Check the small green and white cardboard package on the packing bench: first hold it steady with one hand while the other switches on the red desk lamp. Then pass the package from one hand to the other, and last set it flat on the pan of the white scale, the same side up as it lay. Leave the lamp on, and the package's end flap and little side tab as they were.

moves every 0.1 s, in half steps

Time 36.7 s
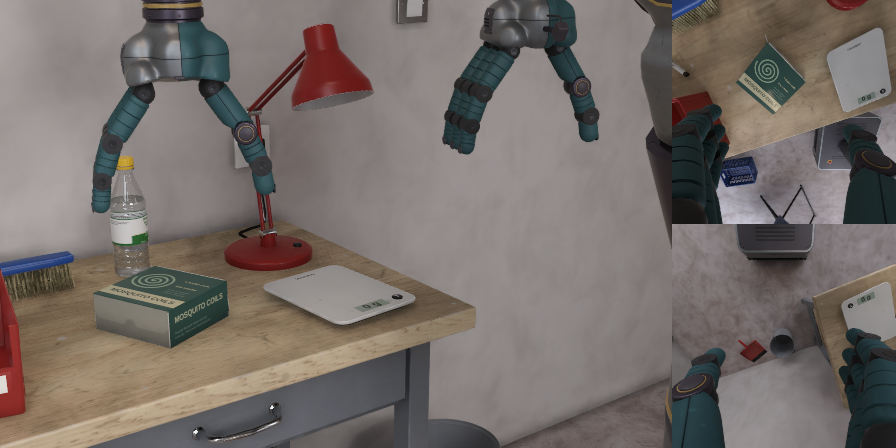C517 R580578635500600500403500477202t500381732i537616735m500616735r463616735e648425574 L446586577500600500597500523202t500620732i537383734m500383734r463383734e510426519

R503496498 L503496498
Rt500512505i500494503m500494503r500494503
Rt500550516i500470511m500470511r500470511
Rt500603513i500435516m500435516r500435516
Rt500642489i500421512m500421512r500421512
Rt500639462i500430504m500430504r500430504
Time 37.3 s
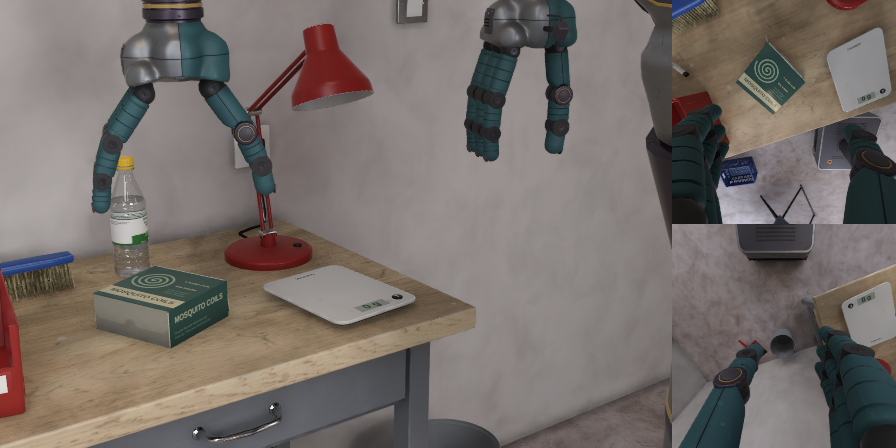C517 R581578635500600500403500477063t500469748i537560751m500560751r463560751e648425574 L446586577500600500597500523202t500620732i537383734m500383734r463383734e510426519

Ri500459499m500459499r500459499
Rt500538478i500488499m500495500r500488499
Rt500517489i500498498m500484499r500498498
Rt500508493i500485486m500461484r500485486
Rt500487499i500488459m500457458r500488459
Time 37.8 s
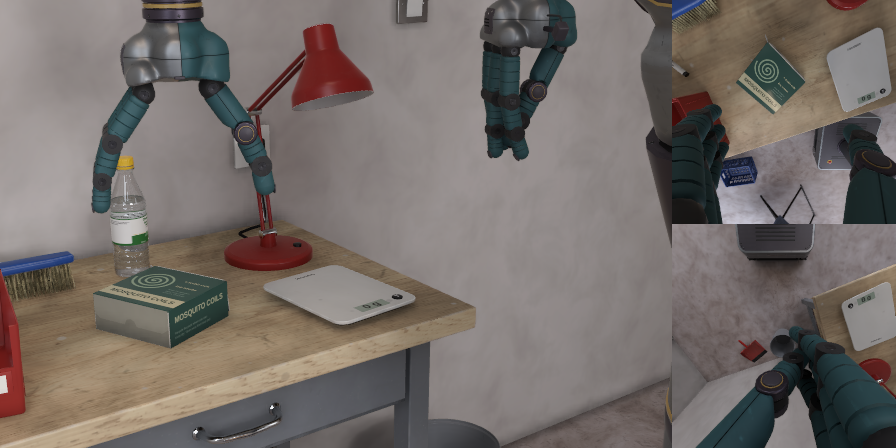C517 R581578635500600500403500477000t500529731i537517746m500547752r463517746e648425574 L446586577500600500597500523202t500620732i537383734m500383734r463383734e510426519

Rt500479498i500494434m500469430r500494434
Rt500469502i500512442m500475432r500512442
Ri500514467m500469442r500514467
Rt500481506i500507489m500482466r500507489
Rt500491502i500504496m500499491r500504496
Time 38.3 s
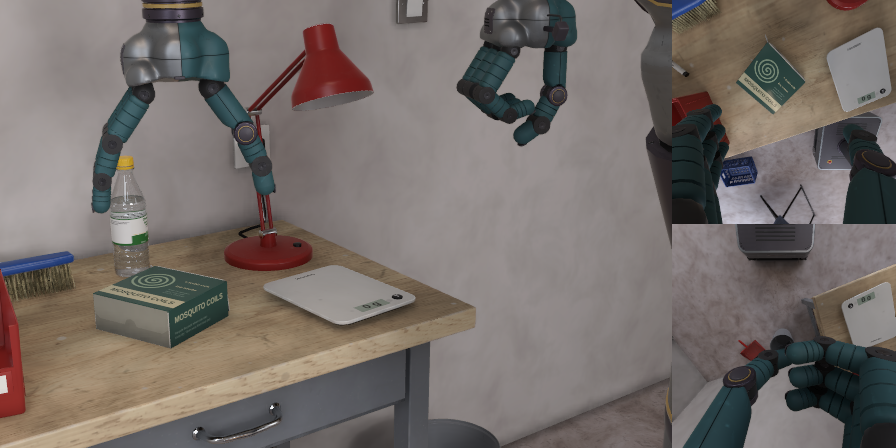C517 R581578635500600500403500477000t500502729i537516675m500519677r463516675e648425574 L446586577500600500597500523202t500620732i537383734m500383734r463383734e510426519

Ri500502498r500502498
R499500503500506500500t500497502m500499498 L502496499503504501500
R494502509496516498500t500500502 L502496499506508501500
R485508517492530495500 L501496497509516504500
R477512524490544495500m500499499 L502498496514524503500
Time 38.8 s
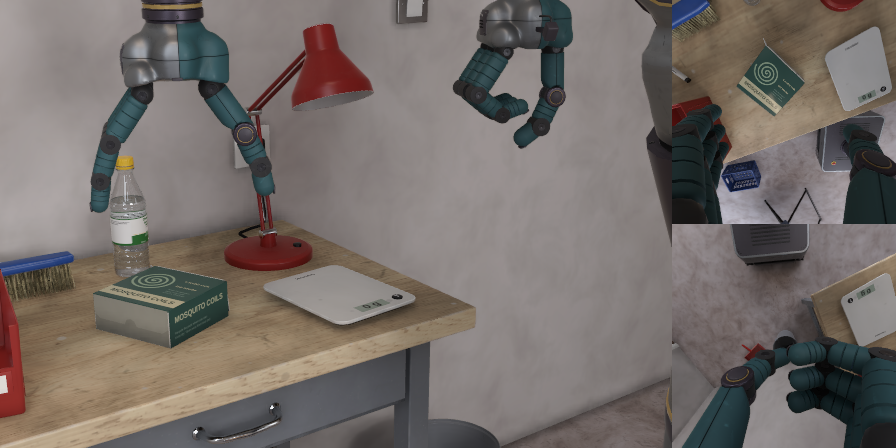C517 R579579637502600497401501488000t500498732i537517673m500520674r463518673e644428575 L445586577499600503598500517202t500620732i537383734m500383734r463383734e509425517

R473516529488552496500t500501500 L500502496517530501500
R470518531489554497500 L494506494519534500500
R465520531489554497500t500501500m500499500 L489510493521536499500
R464520530488554500500 L484514493522536498500
R463522531487556501500m500499500 L475524494523536495500
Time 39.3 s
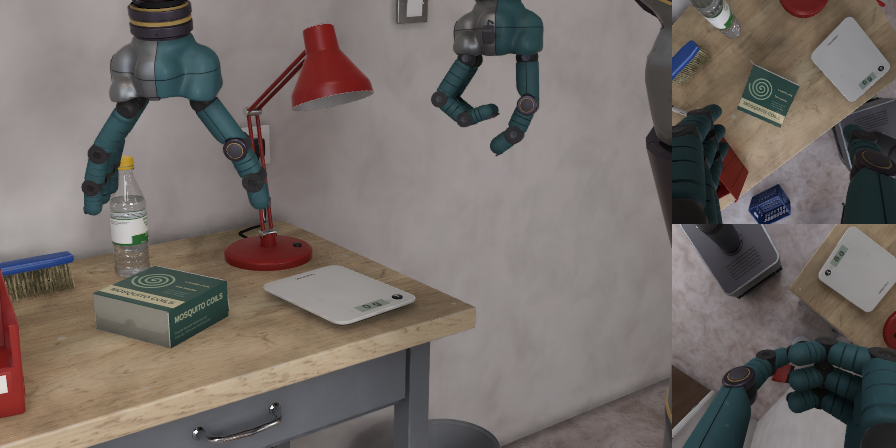C517 R570584644501599484406507534000t500499732i537518673m500519674r463518673e634445582 L443589577502598518599501486202t500620732i537383734m500383734r463383734e501425504

R463522531488556503500 L466534498524536492500
R457526529489554505500 L455544496522532493500
R453526530490554506500 L446552496519526493500
R452526528489556509500 L446558496516522495500
R449528528490556511500 L447562498514518496500
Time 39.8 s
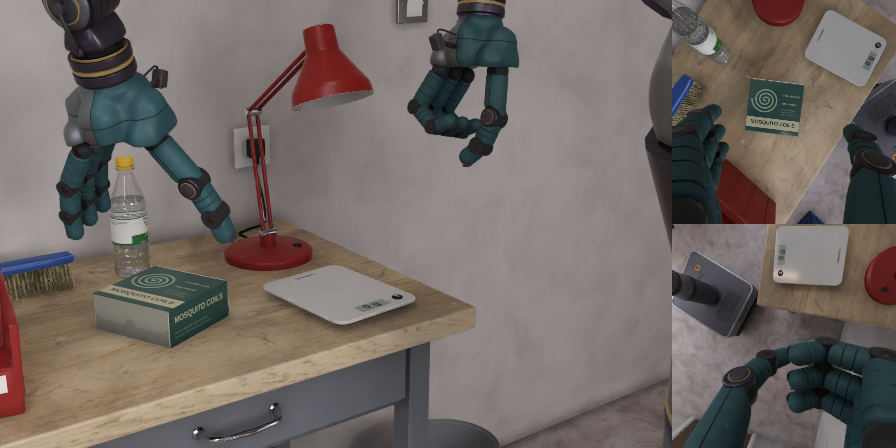C517 R558590652489596475434512574000t500500732i537518673m500518673r463518673e629465589 L432601577515594531591499459202t500620732i537383735m500383734r463383734e484445494

R443528526490556511500 L455560500512514497500
R439530524491556513500 L463558502511510498500
R435532524492556514500 L479548504507506500500
R429534523493556516500 L493536504506502501500
R424536522496556517500 L500518504
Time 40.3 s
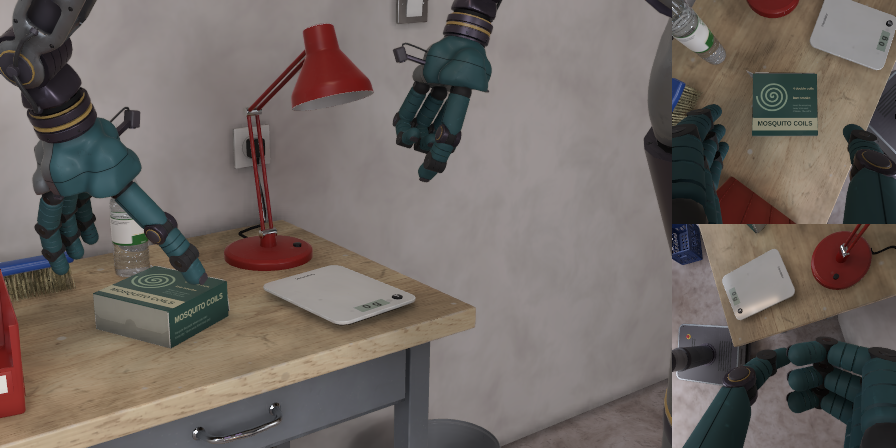C517 R543598658472593476471516594000t500500732i537518673m500518673r463518673e627480592 L424615578521591535587499450202t500620732i537383735m500383734r463383734e475464493

R416538520498558515500
R410538519499556517500 L502496499
R406540516501556516500
R406542516503554517500
R403542514503554517500
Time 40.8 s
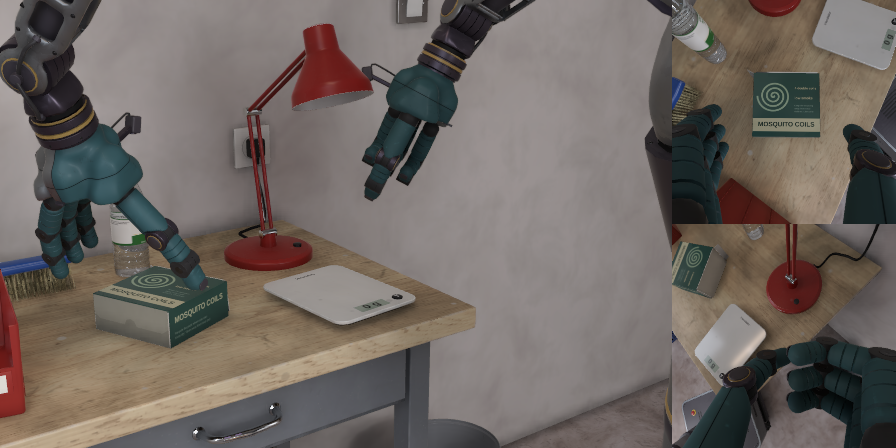C517 R517610664452587492520520596000t500500732i537518673m500518673r463518673e621487590 L424617578520591536587500451202t500620732i537383735m500383734r463383734e475465493

R404542516505554516500
R406540516508554516500
R407540514510550515500
R412542515509548514500
R426538514509540511500
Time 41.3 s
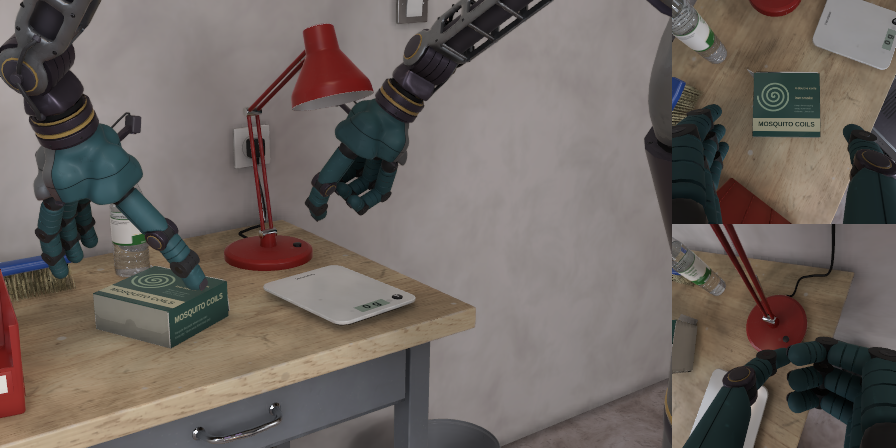C517 R492622670444581516557523579000t500500732i537518673m500518673r463518673e608499581 L424617578520591536587500451202t500620732i537383734m500383734r463383734e475464493

R445530511510528508500 L504496500
R471514506509516506500
R492502503
hold
hold
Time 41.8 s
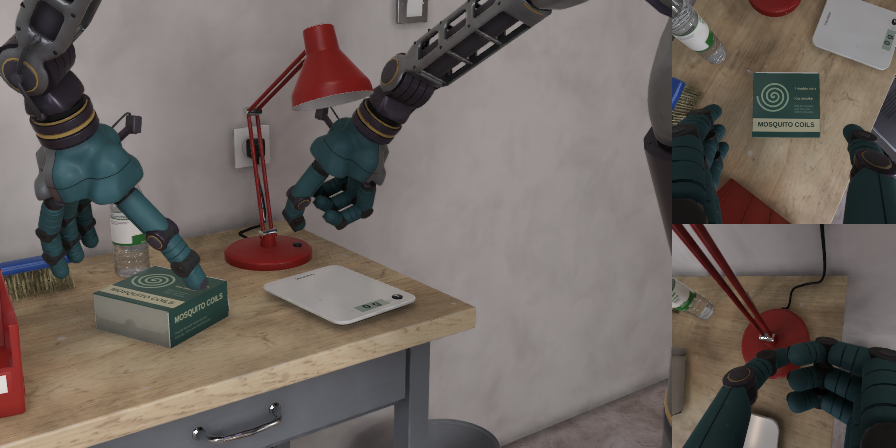C517 R484627672444579527566523571000t500500732i537518673m500518673r463518673e601506576 L424617578520591536587500451202t500620732i537383734m500383734r463383734e475464493

R503494498
hold
hold
L504492500
R505494497 L504490500
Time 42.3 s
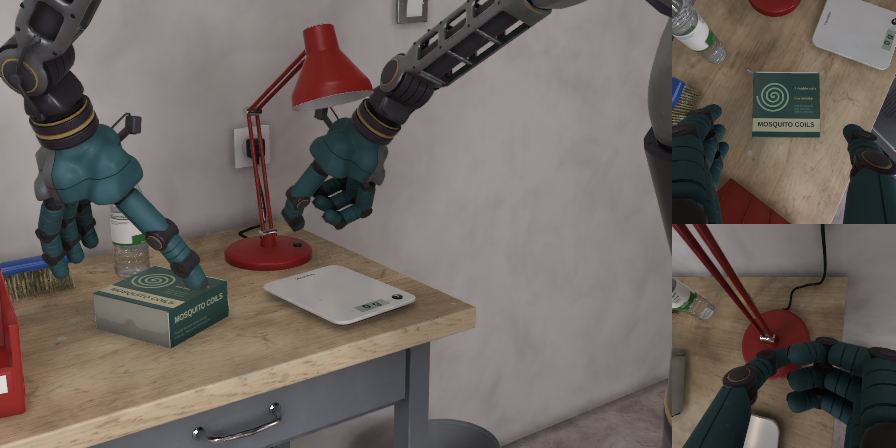C517 R484626672444578527566522571000t500500732i537518673m500518673r463518673e601506576 L424617579520591536587500451202t500620732i537383735m500383734r463383734e475464493

hold
hold
hold
R503498498 L506510498t500498500i500502500m500502500r500502500
R503500498 L509526499t500493500i500507500m500507500r500507500
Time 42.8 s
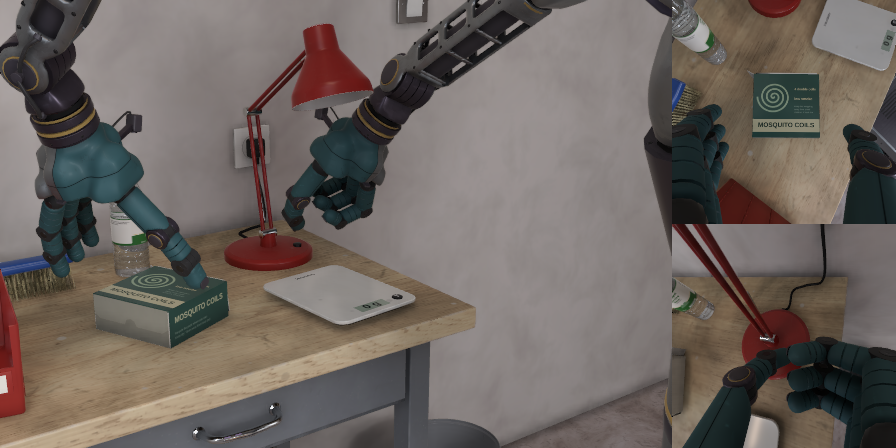C517 R484626672444578527566522571000t500500732i537518673m500518673r463518673e601506576 L424617579520591536587500451202t500619732i537384735m500384735r463384735e475464493

R506504498 L511544503t500488500i500512500m500512500r500512500
R504506500 L510552508t500489500i500511500m500511500r500511500
R503506498 L511556510t500491500i500504500m500504500r500504500
R502506496 L511550510i500504500m500504500r500504500
R503504498 L509538506t500501501i500502500m500502500r500502500
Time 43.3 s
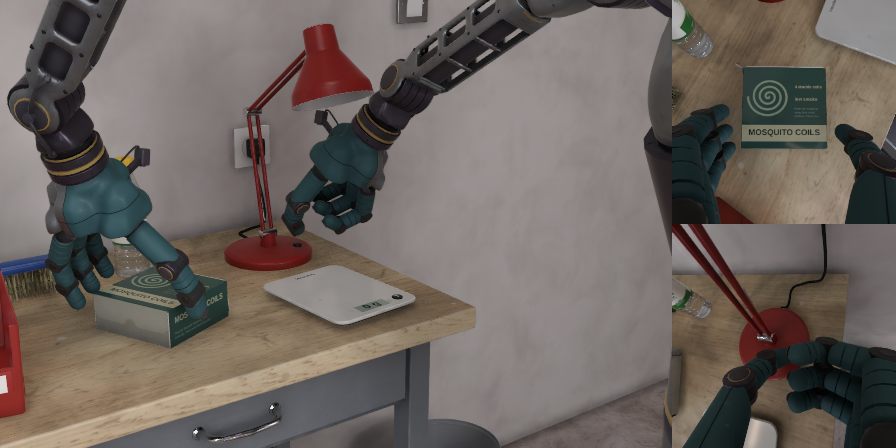C517 R484629672444578527566522572000t500500732i537518673m500518673r463518673e601510576 L426631581521591535587499450180t500604732i537396735m500396735r463396735e473475496

R505500497 L507524503t500504500i500501500m500501500r500501500
R505498497 L503510501t500498500i500501500m500501500r500501500
Lt500493501i500503501m500503501r500503501
Lt500498499i500501500m500501500r500501500
Lt500498500i500501500m500501500r500501500
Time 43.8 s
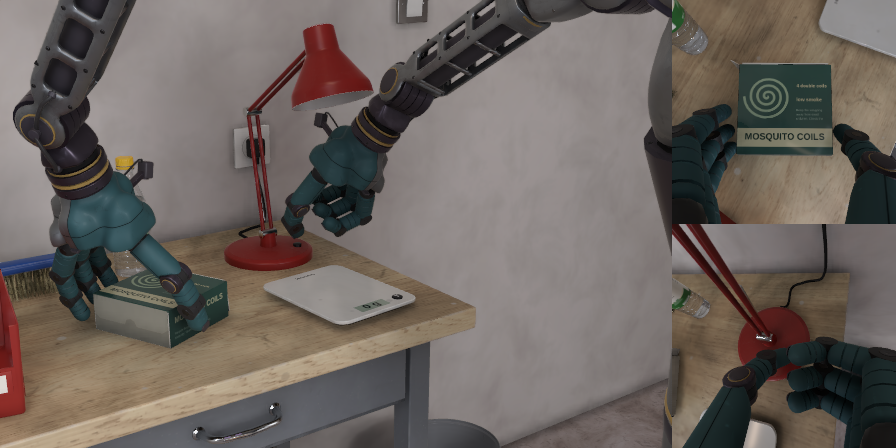C517 R483630672444578527566522572000t500500732i537518673m500518673r463518673e601511575 L427634581520591536587500451175t500603733i537400735m500400735r463400735e473477497

Lt500492501i500504500m500504500r500504500
Lt500499500i500499500m500499500r500499500
R507492496 Lt500495500i500502500m500502500r500502500
R508490495 L502494496t500504498i500498499m500498499r500498499
R510488494
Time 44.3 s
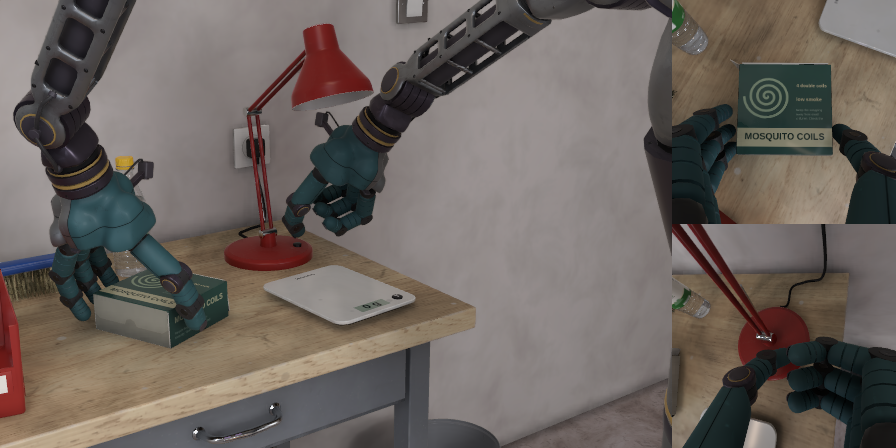C517 R484630672444578527566522571000t500500732i537518673m500518673r463518673e601510576 L427634581520591536587500451171t500600732i537401735m500401735r463401735e473477497

Lt500505499
Li500499500m500499500r500499500
Lt500501500
hold
Lt500493500i500506500m500506500r500506500
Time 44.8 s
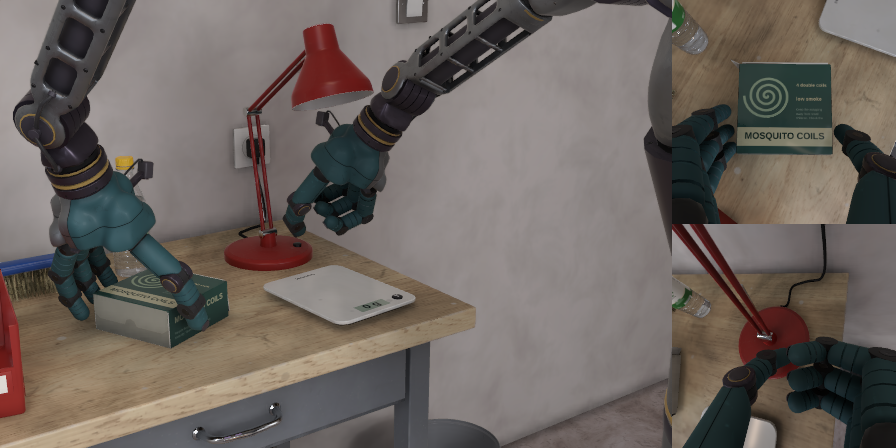C517 R484629672444578527566522571000t500500732i537518673m500518673r463518673e602508576 L427634581520591536587500451175t500603732i537399735m500399734r463399734e473477497

Lt500487500i500512500m500512500r500512500
Li500512500m500512500r500512500
L503496498t500492500i500512500m500512500r500512500
Lt500496500i500512500m500512500r500512500
Lt500496500i500512500m500512500r500512500
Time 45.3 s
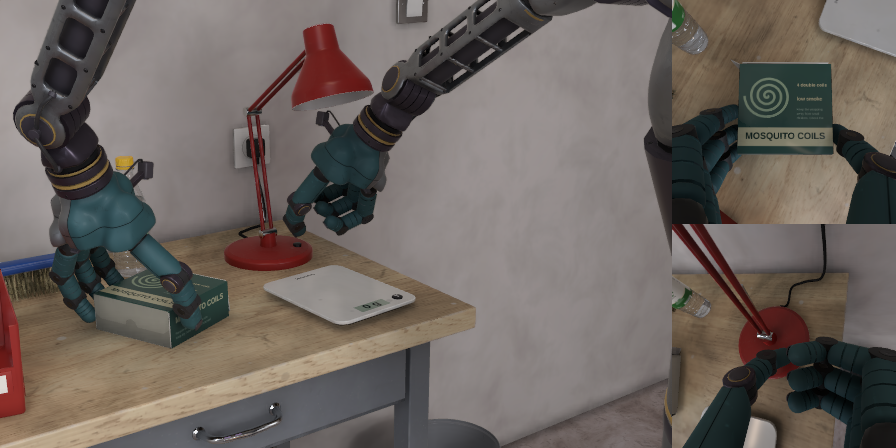C517 R484629672444578527566522571000t500500732i537518673m500518673r463518673e602508576 L427634581520591536587500451146t500591732i537417734m500417734r463417734e473477497

Lt500503500i500501500m500501500r500501500
Lt500501501
Lt500497502i500500501m500500501r500500501
Lt500495501i500503500m500503500r500503500
R505498497 Lt500493500i500508500m500508500r500508500
R503506498 Lt500492500
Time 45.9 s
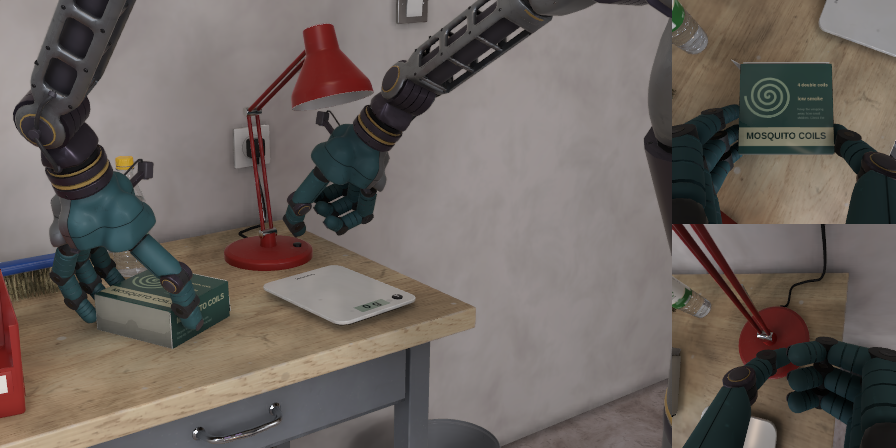C517 R484629672444578527566522571000t500500732i537518673m500518673r463518673e602508576 L427634581520591536587500451145t500592732i537418734m500418734r463419734e473477497

R505512497
R505514497
R503510498
R505512497
R506512494
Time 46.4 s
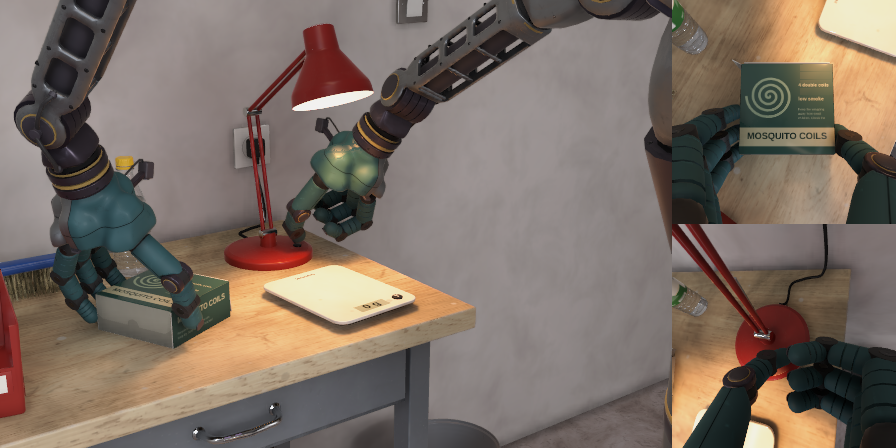C517 R484633672444578527566523572000t500500731i537518673m500518673r463518673e602513575 L427634581520591536587500451144t500592732i537419734m500419734r463420734e473477497

Rt500500501
hold
Rt500499502
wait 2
Rt500498502
hold
L501494502
Rt500498503
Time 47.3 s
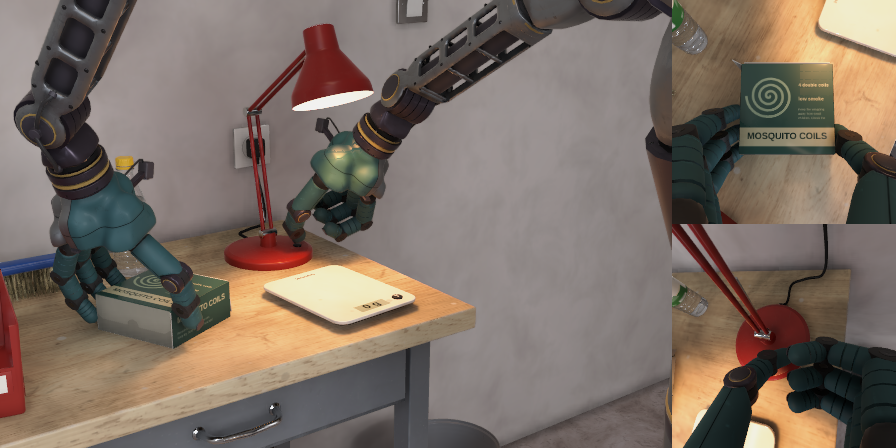C517 R484633672444578528566523572000t500501731i537518673m500518673r463518673e602514575 L427634581520591536587500451144t500592732i537419734m500420734r463420734e473478497

hold
Rt500497503
R508510495t500497502 L502496499
R515496490499496498500
R526480481498488497500 L502494499
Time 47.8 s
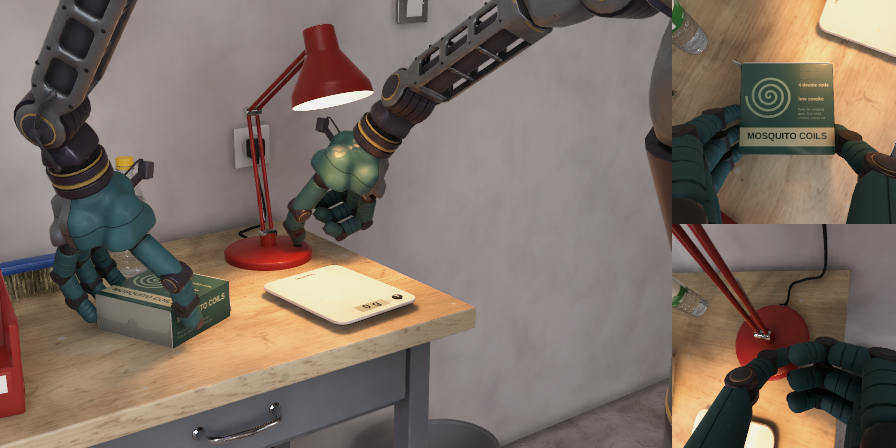C517 R484632672444578528566522572000t500501733i537518673m500518673r463518673e602512576 L427634581520591536587500451144t500592732i537419734m500420734r463420734e473478497

R548466463495474492500 L503482498500502500500
R566456444494458490500 L509468499500504500500
R581462433491448486500t500501499 L515454502500512500500
R586476427492442484500t500501498 L523446507500522500500
R585488425491440482500 L531450511500532500500
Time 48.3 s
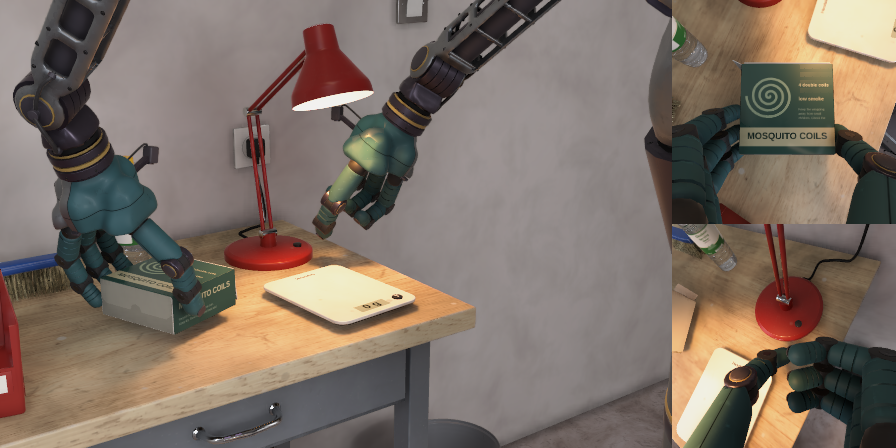C517 R499626658446584507539519590000t500500733i537518673m500518673r463518673e613491585 L429627582523591534583500444144t500592732i537420734m500420734r463420734e474473497

R582496424493440481500 L535460514500540500500
R581500426495440482500 L538468516500542500500
R580500424497440481500 L539474513499542498500
R579502422500440481500e486500492 L542476514499542498500
R574500423500440481500 L542480514500540500500
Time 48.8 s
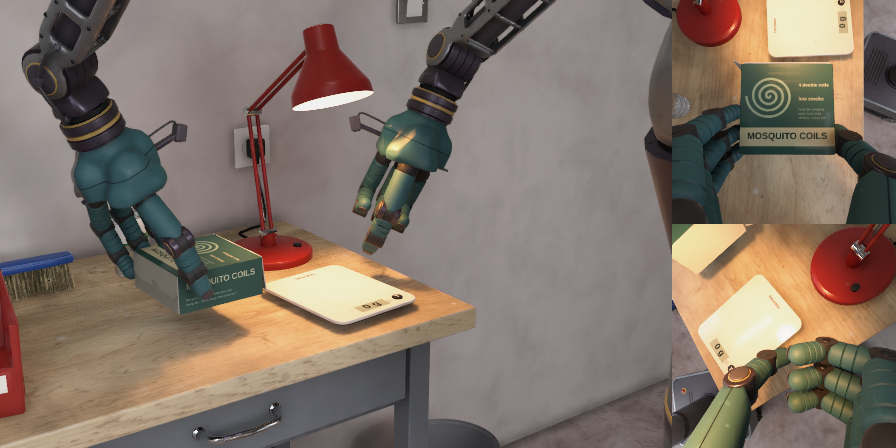C517 R519627638462591483493516599000t500500732i537518673m500518673r463518673e618483587 L439620585533591523557500418144t500592732i537420734m500420734r463420734e476472503

R570500423503440482500 L540482515500540500500
R561496424505440482500 L540484515500540500500
R551492423508440483500 L541486517499542498500
R543490421508440483500 L542488514499542498500
R532484423509440485500 L543488516500540500500
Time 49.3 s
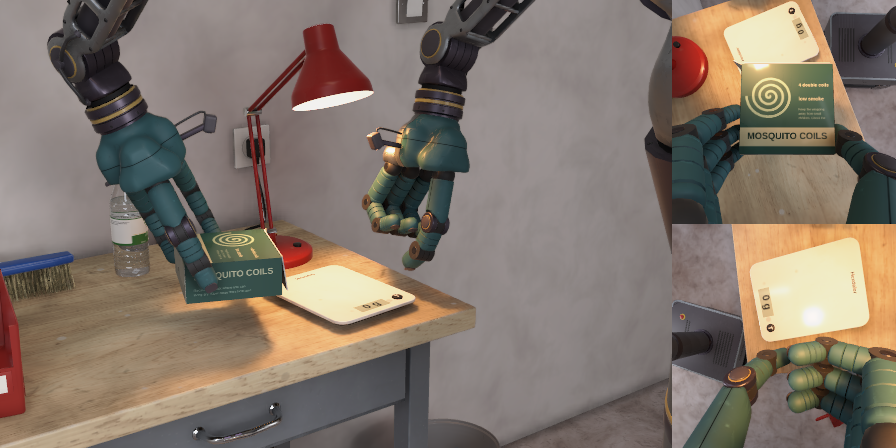C517 R534627619484596476447512584000t500500732i537518673m500518673r463518673e613473582 L449617589540591509523500403144t500592732i537420734m500420734r463420734e478475511

R524482426512440485500 L542490514500540500500
R515478427513440487500 L543488516500540500500
R505474426514442489500 L543490516500540500500
R494468426515442490500 L543492516498540501500e517526541
R483464428516442492500 L543492516498540501500
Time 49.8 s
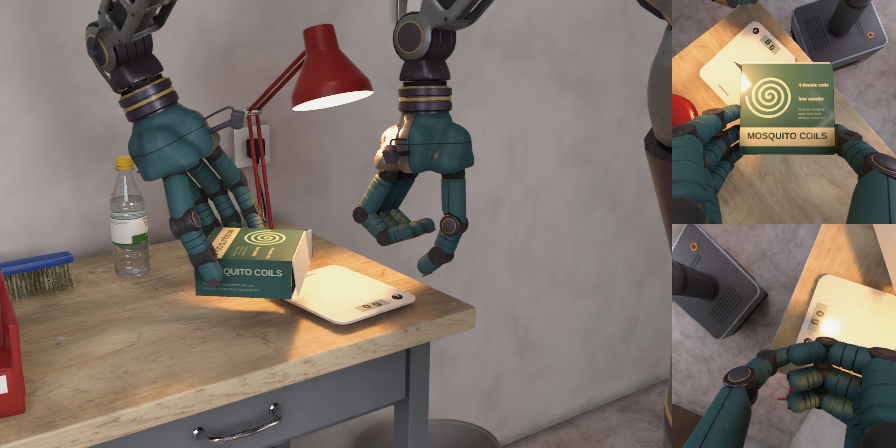C517 R537622601503599485413510549000t500500732i537518673m500518673r463518673e604459569 L459616593541591495487500401144t500592732i537420734m500420734r463420734e482477520

R470460427515440493500 L539492513500538500500
R460456428516442495500 L536492513500534500500
R447450431516442499500 L530494510500526500500
R438446435515442502500 L523494507500520500500
R434444440515442502500 L512494500
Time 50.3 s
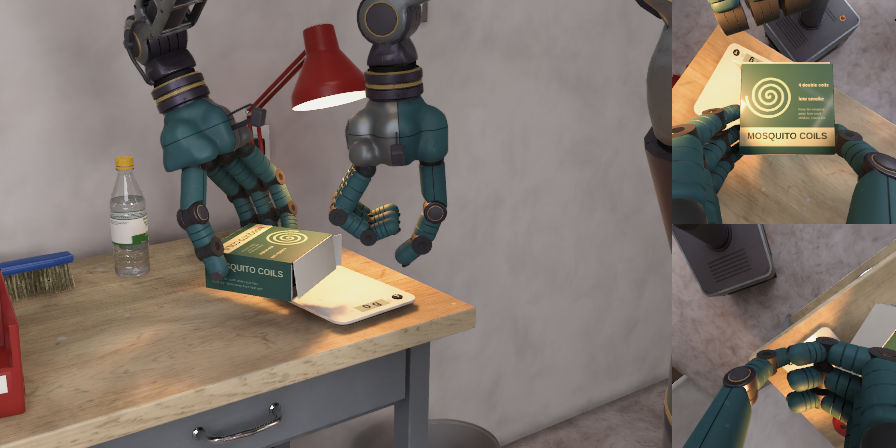C517 R525611585507600503400507500000t500500732i537518673m500518673r463518673e594447550 L466616595537591484460500409144t500592732i537420734m500420734r463420734e486478527

R431448447515444505500 L507494500
R433450457514444508500
R438454468513444509500
R440458479512444511500
R439460489510444512500 L503494498500500500500
